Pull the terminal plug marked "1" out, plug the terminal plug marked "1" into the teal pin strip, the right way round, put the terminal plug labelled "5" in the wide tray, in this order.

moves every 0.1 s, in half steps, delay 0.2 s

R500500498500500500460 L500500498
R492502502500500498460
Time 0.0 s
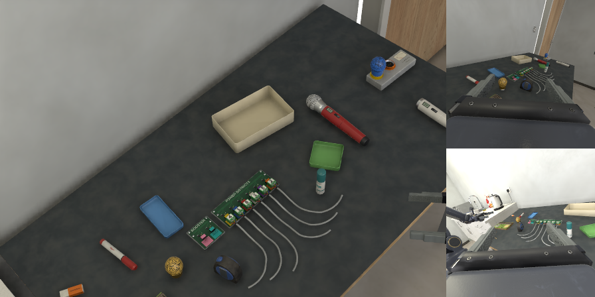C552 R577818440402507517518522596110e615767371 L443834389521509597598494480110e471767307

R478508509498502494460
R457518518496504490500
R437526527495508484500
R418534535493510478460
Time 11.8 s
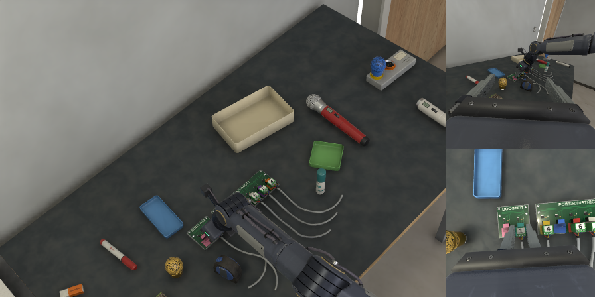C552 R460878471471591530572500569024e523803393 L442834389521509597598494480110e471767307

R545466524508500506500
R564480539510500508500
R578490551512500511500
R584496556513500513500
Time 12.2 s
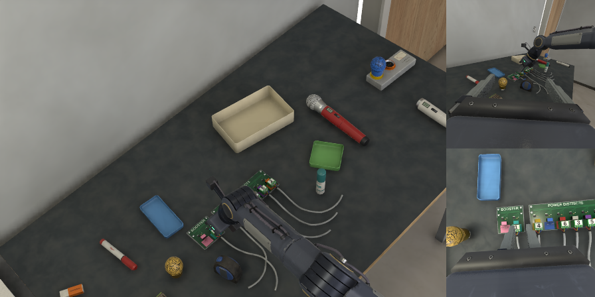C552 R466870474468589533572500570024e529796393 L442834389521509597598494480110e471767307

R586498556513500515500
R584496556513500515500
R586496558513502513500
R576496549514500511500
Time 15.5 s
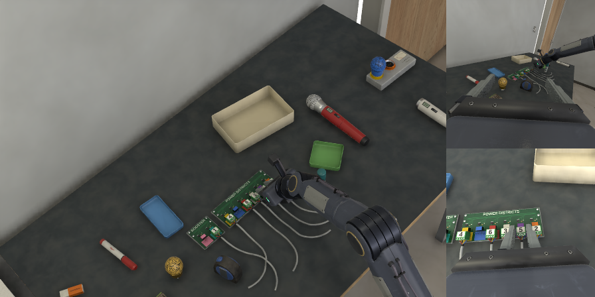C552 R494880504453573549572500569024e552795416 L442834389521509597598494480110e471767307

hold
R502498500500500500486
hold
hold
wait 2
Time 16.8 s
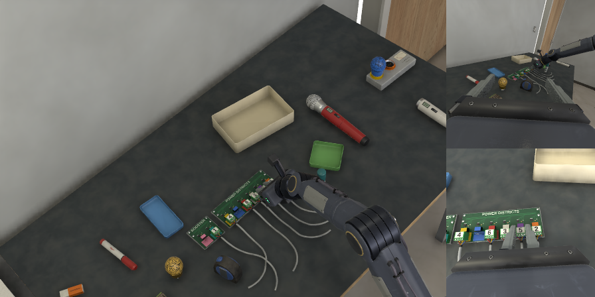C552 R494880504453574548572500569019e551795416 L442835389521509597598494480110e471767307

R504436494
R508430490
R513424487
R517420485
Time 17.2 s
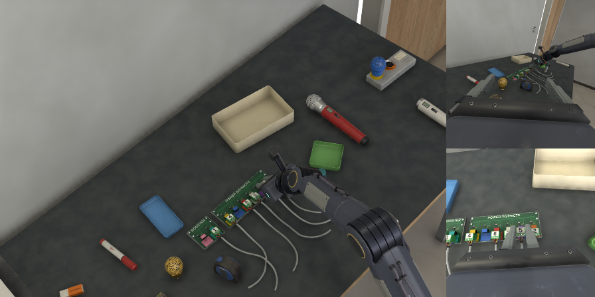C552 R494869503453573549572500569019e552790412 L443834389521509597598494480110e471767307

R515434487
R510454490
R506478494
hold
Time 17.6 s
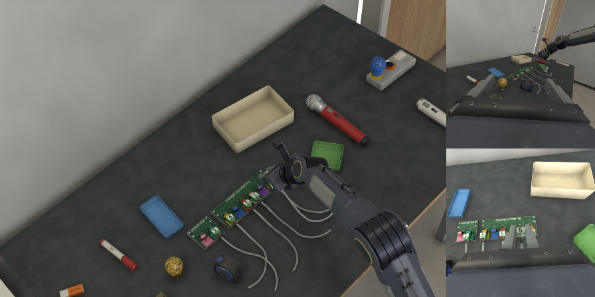C552 R497857501453573549572500569019e554784406 L443834389521509597598494480110e471767307

hold
hold
R502496498 L502494498
R502486498e500488502 L502484498e500486500
R502470498e500472502 L502470498e498470500
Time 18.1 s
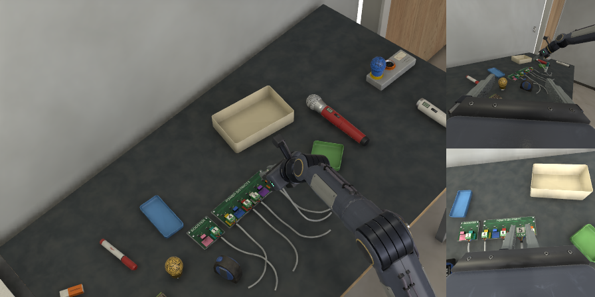C552 R497855500453573549572500569019e554783405 L442834389521509597598494480110e471767307

R502456500e498460500 L502456498e498458500
R502446500e498454498 L502446500e506454498
R502446498e500456498 L502446500e506454498
R502448498e500456498 L502448498e504456498
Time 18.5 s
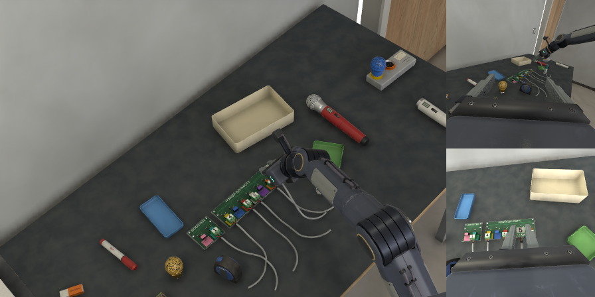C552 R497847500453573549572500569019e554776405 L442826389521509597598494480110e472759307

R502454498e498458500 L502454498e500458500
R500456500e498458502 L502456498e498456502
R502456500e500458502 L502458498e496458502
R502456500e500456502 L502456498e498456500
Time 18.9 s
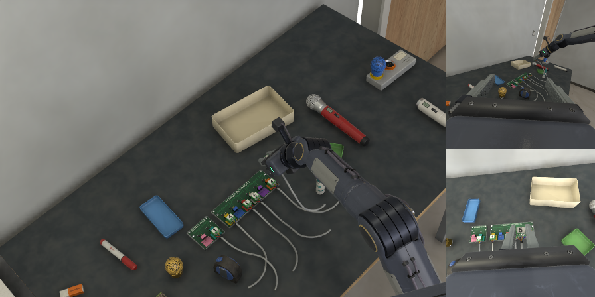C552 R497838500453573549572500569019e554769404 L443817389521509597598494480110e473752306

R502454498e500456500 L504454500e500456500
R502456498e500458500 L502456498e498458500
R502462498e500460502 L500462498e492460502
R502476498e500468504 L502476498e486468503
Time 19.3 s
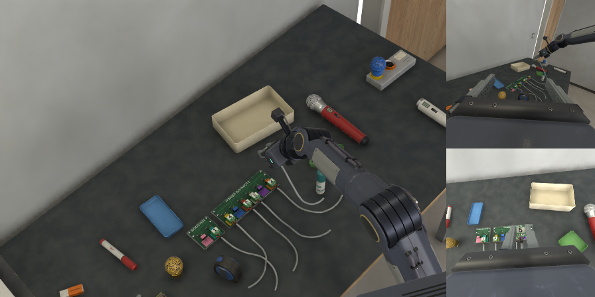C552 R497829500453573549572500569019e555760405 L443808389521509597598494480110e472743307

hold
L502498500
hold
hold
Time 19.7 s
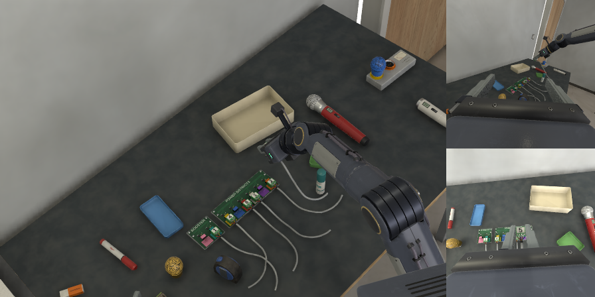C552 R497826500453573549572500569019e555753405 L442805389521509597598494480110e470737307

hold
hold
hold
hold
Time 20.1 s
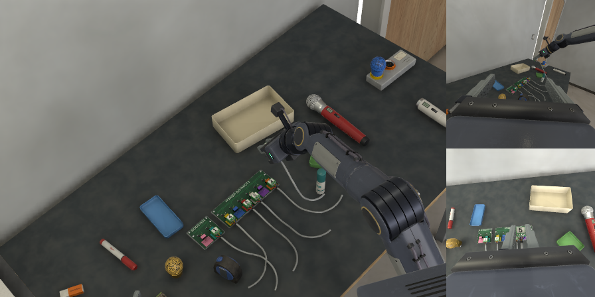C552 R497826500453573549572500569019e555753405 L442804389521509597598494480110e471737307

hold
B503498503
B511492512
B522484524
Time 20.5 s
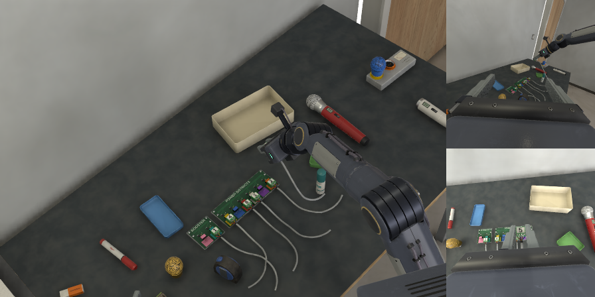C552 R497826500453573549572500569019e555753405 L442804389521509597598494480110e471737307

B532476536
B541470544
B547466551
B552464556
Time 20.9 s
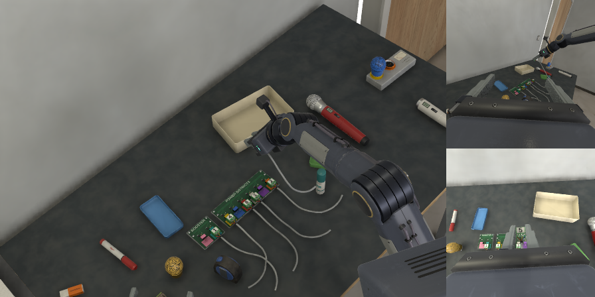C552 R484825510448573544565500576019e550754421 L440804394511509599599494489110e476737315

B554463559
B554463558
B549465554
B543469547
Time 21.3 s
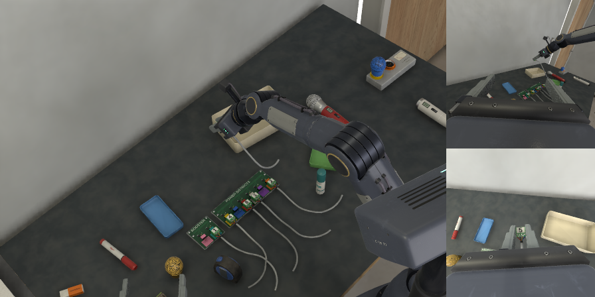C552 R458826523442573535552500586019e538754446 L434804401495509599600494506110e483737329

B535475538
B525482527
B512491514
hold
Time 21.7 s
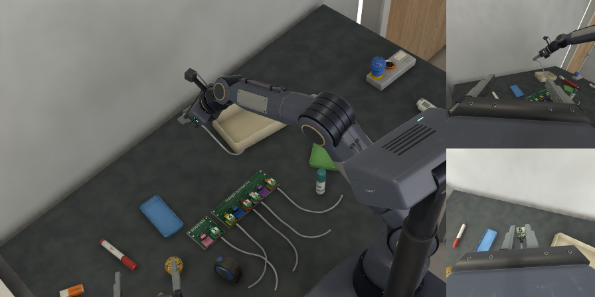C552 R441826530438573529543500590019e530753459 L430804406484509598598494516110e486737338

hold
hold
hold
hold
